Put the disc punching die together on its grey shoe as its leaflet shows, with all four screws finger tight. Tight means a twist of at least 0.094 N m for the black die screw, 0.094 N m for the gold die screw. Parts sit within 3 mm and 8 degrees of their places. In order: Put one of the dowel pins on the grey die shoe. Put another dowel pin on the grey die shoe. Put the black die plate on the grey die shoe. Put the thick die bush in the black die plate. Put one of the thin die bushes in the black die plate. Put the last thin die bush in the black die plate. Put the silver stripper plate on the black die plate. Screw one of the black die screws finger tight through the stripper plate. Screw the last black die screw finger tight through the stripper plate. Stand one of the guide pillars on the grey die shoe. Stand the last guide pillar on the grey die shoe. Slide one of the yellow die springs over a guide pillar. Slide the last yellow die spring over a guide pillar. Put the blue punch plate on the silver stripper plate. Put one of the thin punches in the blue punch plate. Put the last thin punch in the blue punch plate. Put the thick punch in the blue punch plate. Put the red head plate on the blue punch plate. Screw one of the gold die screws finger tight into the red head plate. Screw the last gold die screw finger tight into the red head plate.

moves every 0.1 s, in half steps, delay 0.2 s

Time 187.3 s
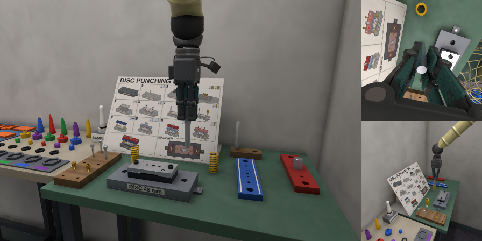C514 R504534403501600501470501405011e487396315

R396492475e443480486
R396494475e443484486
R404502477e447488490
R414510479500502500500e454494499
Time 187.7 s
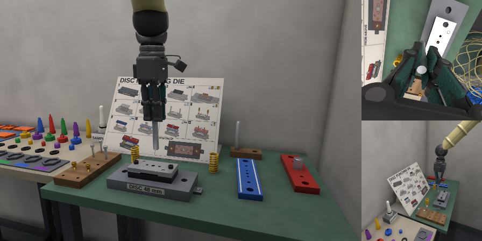C514 R481532397501600501470501405011e474391312

R435526485
R457542491500500502500
R478542498
R492534499
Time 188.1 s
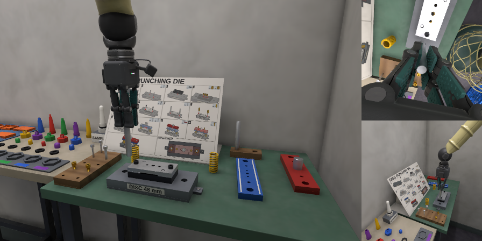C514 R465536393501600501469501405011e462389312

R498520498
R498510498500500500500
hold
R500500502
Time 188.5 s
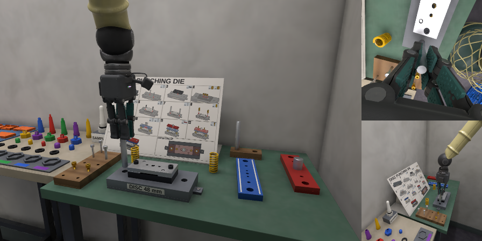C514 R463543393500600501469501405011e462391318

hold
R500498500
hold
R500502498
R500506498
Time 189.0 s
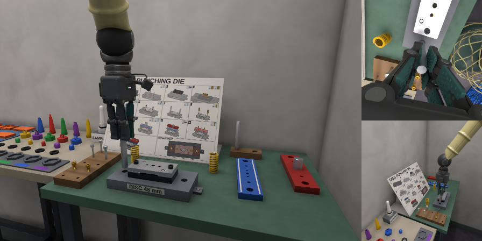C514 R463543393500600501469501405011e462391318

R498508500
R498508500
R500510500
R500510500
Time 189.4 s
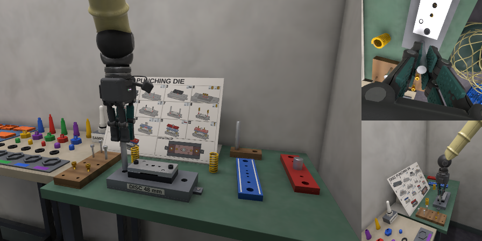C514 R463545393500600501469501405011e462392319

R500510500
R500508500
R500510500500500500500
R500508500
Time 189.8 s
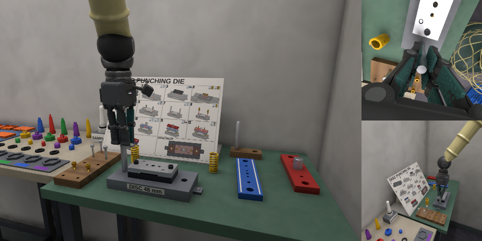C514 R463547393500600500469500405011e462392321

R498508500
R498508500
R500510500
R500510500
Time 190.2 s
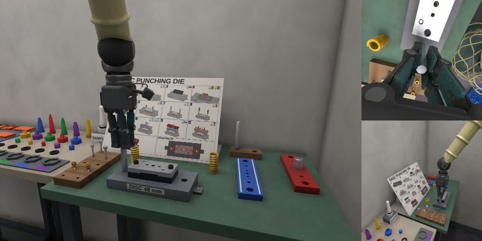C514 R463549393500600500469500405011e462393323

R500508500
R498506500
hold
hold
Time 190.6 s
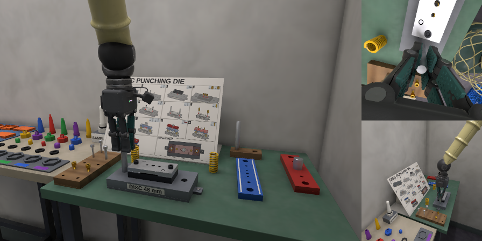C514 R463552393500600500469500405011e462394325

R500502500
hold
R500498500500500500500
hold
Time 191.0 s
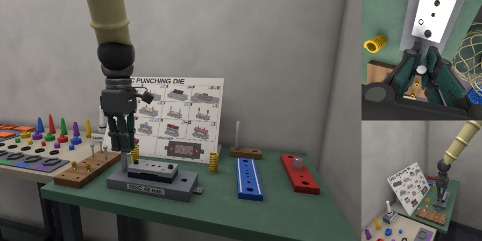C514 R463552393500600500469500405011e461394325

hold
hold
R500500500500500500512
hold
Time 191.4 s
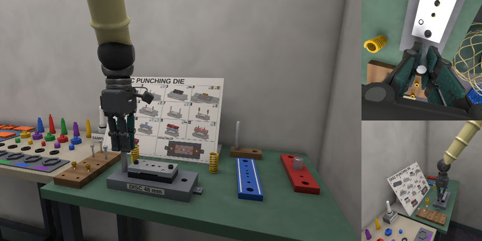C514 R463552393500600500469500405011e461394325

hold
hold
hold
hold
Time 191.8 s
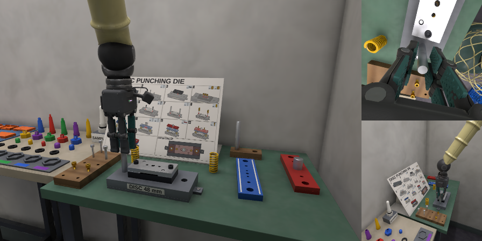C514 R463552393500600500469500405023e461394325

R498488500
R498476498
R500456498
R500442500
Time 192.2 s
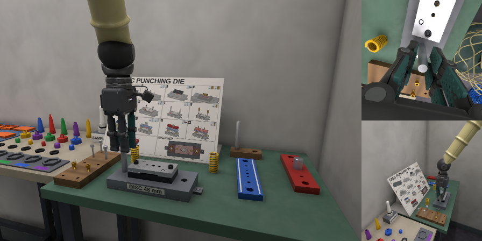C514 R463550393500600500469500405023e461394325

R506440503
R514450504500500500511e518486462
R535470512500496500500e534496482
R558488520500494502500
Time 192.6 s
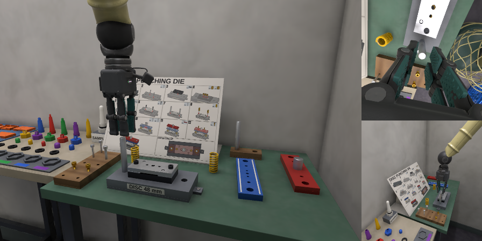C514 R464538393500600500469500405023e460390316

R580500527500492500500
R595500530500490500500
R603500533500490498500e571522516
R607502534500490498500
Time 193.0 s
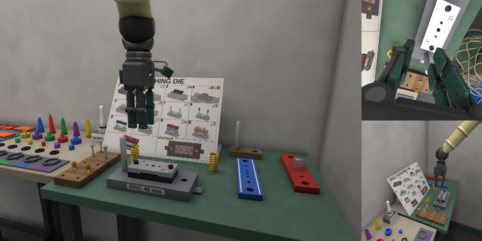C514 R481536398499600500475500403034e474392315

R607504534500490498500
R603502533500490498500
R603500533500488498500e569532514
R603500535500488498500e571534510
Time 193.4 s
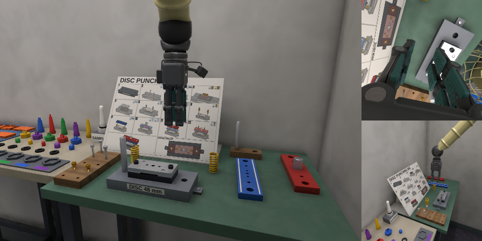C514 R501536404500600500481500402034e486396317

R605502534500490498500
R605502534500490498500
R603500535502490498500
R601500537502490498500e561542515
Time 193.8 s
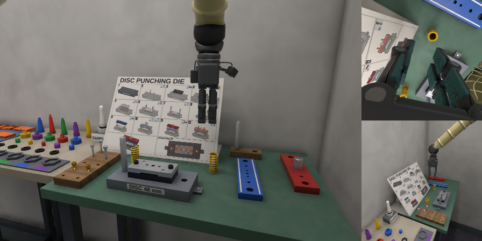C514 R524537411500600500490500401034e501403319

R591500548500490498500
R576502561500490498500
R552502574500490498500
R528502575502492498500
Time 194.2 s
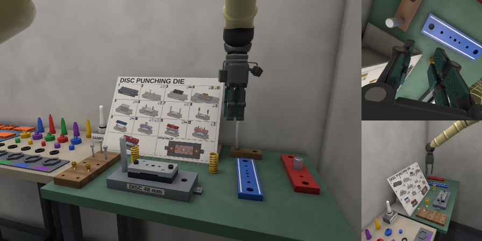C514 R547537422500600500498500400034e515415326

R516504558502494498500e510534539
R506506535
R502508514
R497506506
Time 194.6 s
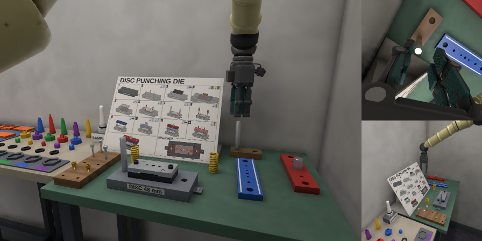C514 R552538434500600500503500400034e518421333

R496502502500498500500
hold
hold
hold
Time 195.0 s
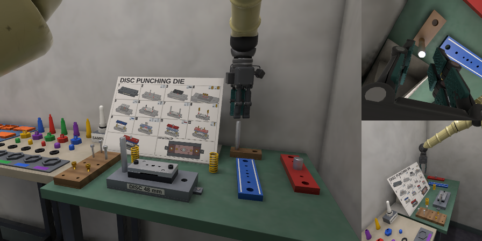C514 R552540435500600500504500400034e518423335

R498510500502500498500
R498524500
R498538498
R498546500
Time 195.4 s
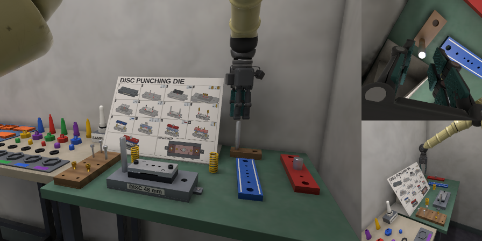C514 R552541435501600500504500400034e518423335

R498544500
R498534500
R498520498e510512503
R500512500e508508501
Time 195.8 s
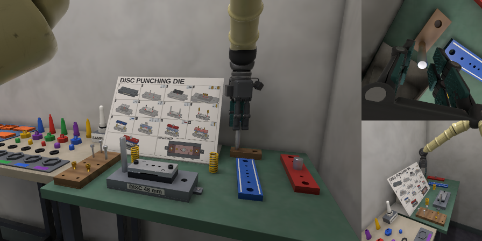C514 R551550435501600500504500400034e519426339

R500504500
hold
hold
hold
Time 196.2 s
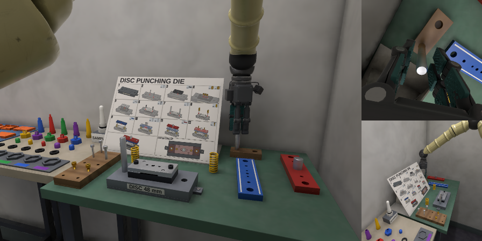C514 R552553435501600500504500400034e520428339

R498500500500500500466
hold
hold
hold
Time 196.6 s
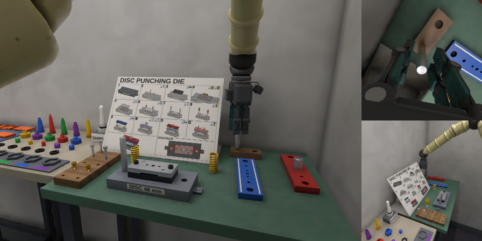C514 R551553435501600500504500400022e520428339

hold
hold
hold
hold
R500486500
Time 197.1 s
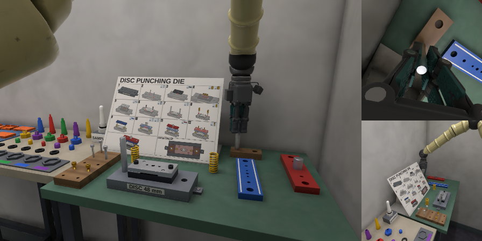C514 R551553435501600500504500400011e520428339

R500472500
R498452500
R494440495
R487434487500502500500
R479438476500504500500e486462462
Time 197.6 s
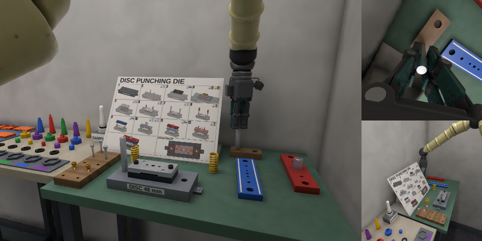C514 R552548435501600501504501400011e519426338

R463456456500508500500e481456456
R448476440500512500500e471450455
R437488429498514500500e463446454
R432494422498514500500e459448453
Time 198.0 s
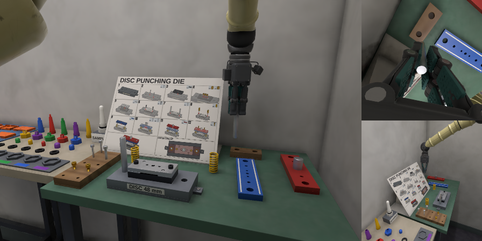C514 R547536430501600501500501400011e515417330

R430498420500514500500e455450451
R430496420500514500500e453452453
R430496420498514500500e451454452
R430496420498514500500
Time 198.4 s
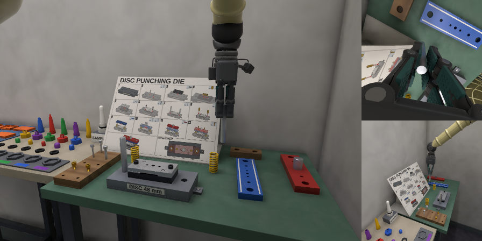C514 R533535414502600501490502401011e506406319

R430496418498514500500
R430496420498514500500
R436500425500514500500e454470457
R441508433500512502500e462476464
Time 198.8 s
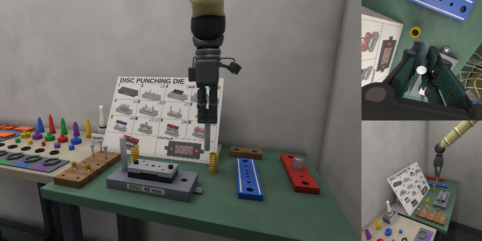C514 R518534396502600501479502402011e494396309

R455522449498510502500e473488487
R471536467e485498510
R486538484500502500500
R493530493
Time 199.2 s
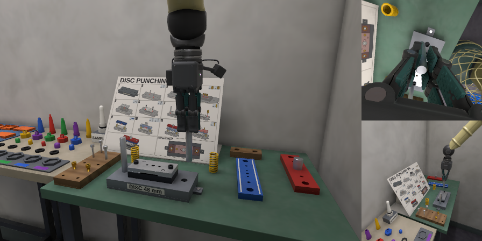C514 R505536382502600501470502405011e485390302

R496518496
R498510498
hold
hold
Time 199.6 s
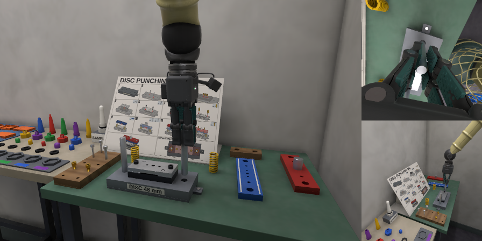C514 R503543380502600501469502405011e484391306

R500498500
hold
hold
R500502500500500502500
R498506498498502502500
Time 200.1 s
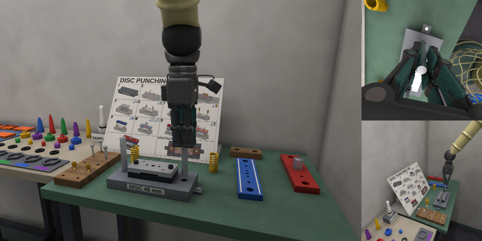C514 R503544380502600501469502405011e484392307

R500508498
R498508500500500500500
R498508500
R500510500
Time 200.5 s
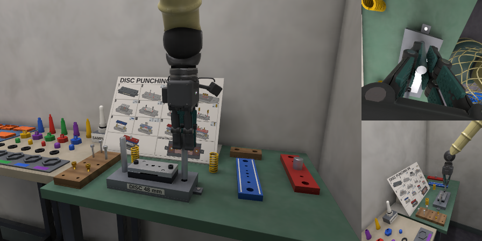C514 R503546380501600500469501405011e485392308

R500510500
R498508500
R498508500
R500508500
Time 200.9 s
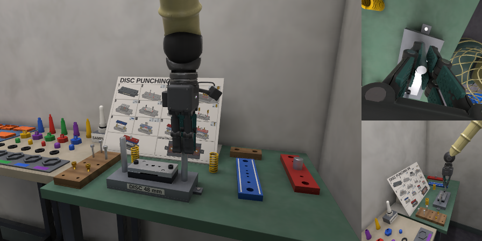C514 R503548380501600500469501405011e485393310

R500508500
R500508500
R498508500
R498508500
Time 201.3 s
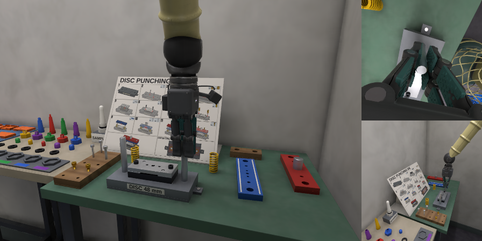C514 R503550380501600500469501405011e486394312

R500508500
R500506500
R500504500
hold
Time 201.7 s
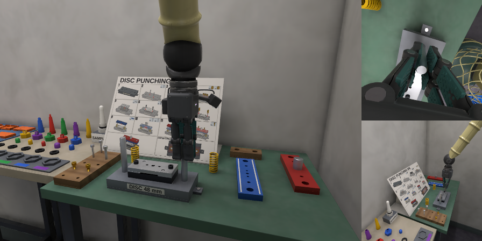C514 R503552380501600500469501405011e486395314

hold
R500498500
hold
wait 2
R498500500500500500512
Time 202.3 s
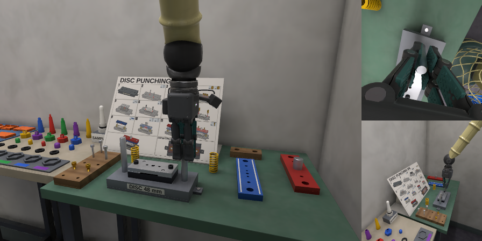C514 R503552380501600500469501405011e486395314

hold
R500500500
hold
hold
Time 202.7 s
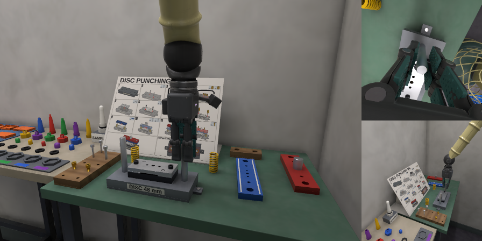C514 R503552380501600500469501405024e486395314

hold
R498488500
R498476500
R498456500
R500442500
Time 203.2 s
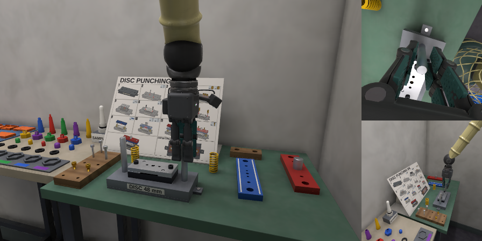C514 R503552380501600500469501405024e486394313

R502436502e490480449
R504440504e495486457
R512462517e504496482
R523486533500500500521e515508512
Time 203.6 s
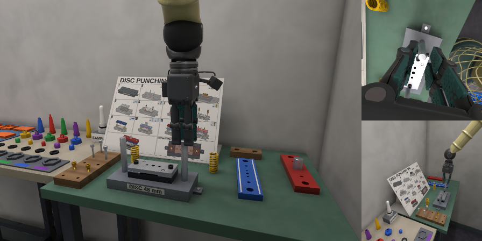C514 R503540380501600501469501405024e483391304

R535516550e527522545
R543536565e539534569
R551548572e544544579
R552552574500500500500e544550579
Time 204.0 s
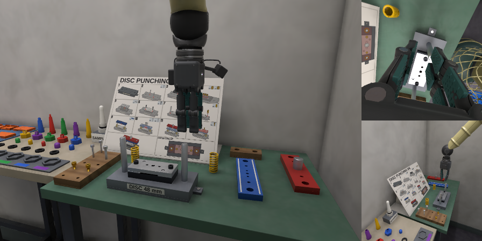C514 R508536386501600501469501405035e486392306

R545552565
R535550552
R521542530502500500500
R508534515
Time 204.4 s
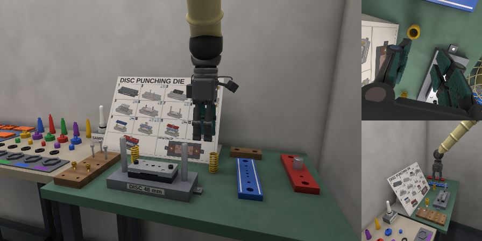C514 R519547401501600499469499405045e496402322

R502522504
R498512500
R498504500
hold
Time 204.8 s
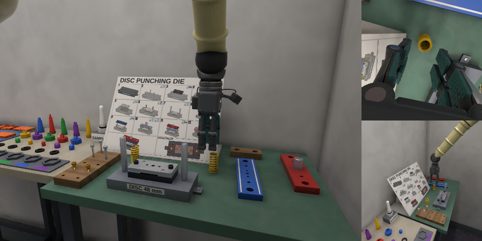C514 R522555406500600500469500405045e499407329

hold
R498508498
R496516496
R496528498
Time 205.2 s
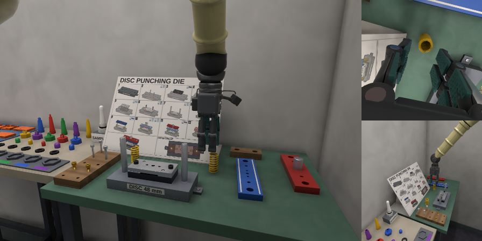C514 R522556406500600500469500405045e499407330

R498536500
R498532500e508516519
R498522500e509512513
R498514498e505508509
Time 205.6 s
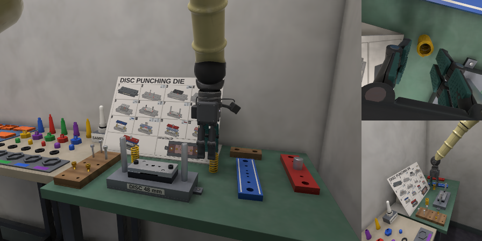C514 R522562405500600500469500405045e499410333

R500508500e502504504
R500502500e500502502
hold
hold
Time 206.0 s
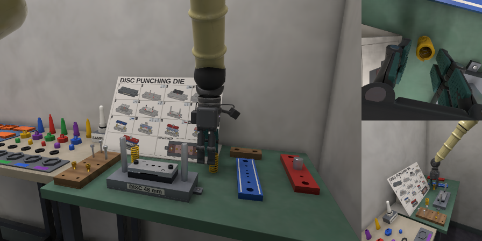C514 R522565405500600500469500405045e501412335

R498500500500500500460
R498500500500500500460
R500500500500500500460
hold
hold
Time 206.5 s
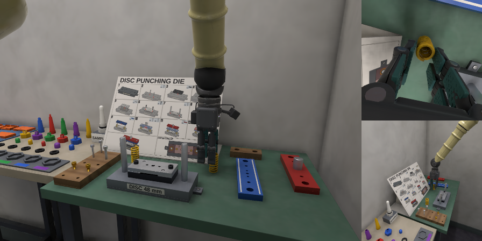C514 R522565405500600500469500405026e500412335

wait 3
R498486500
R498468500
R496440496e488470462
R491420491e484460448
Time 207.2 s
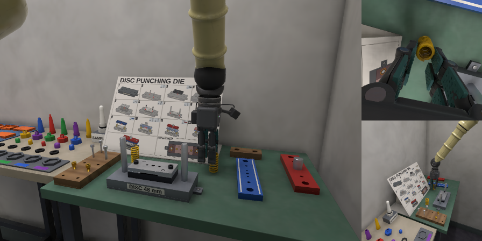C514 R522563405500600500469500405026e500410333

R478410478e473452435
R466416462e463450430
R452424446e458448423
R441430435e453448416
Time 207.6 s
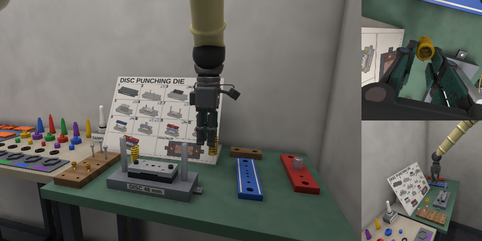C514 R519547402500600501469501405026e494400320

R439436431e451454416
R443442435498500500500e455460419
R452458446e454470439
R462478460e426474474
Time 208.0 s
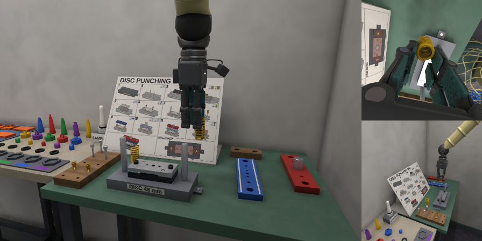C514 R506532389501600501469501405026e483390302

R476500477e435486503
R487516491e472496513
R496520496e496502514
R502514496
